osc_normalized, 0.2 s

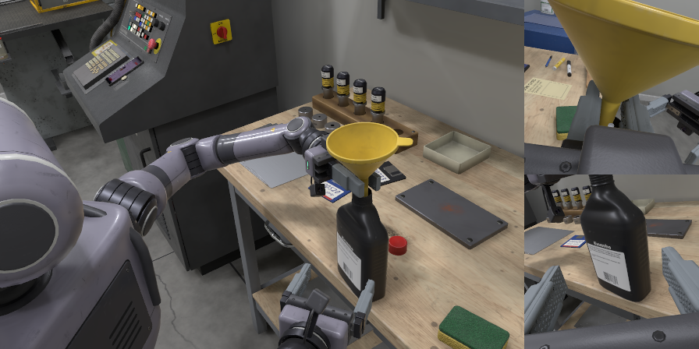R 415 233 144, 18 98 -9, 98 -18 -1, 94. L 449 369 244, 67 -74 0, -74 -67 1, 23. Camera 492 -291 712, -27 79 -55, 96 26 -10

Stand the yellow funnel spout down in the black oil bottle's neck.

[0.000, 0.000, 0.000, 0.000, 0.000, 0.000, -1.00, 0.000, 0.000, -0.011, 0.000, 0.000, 0.000, -0.20]
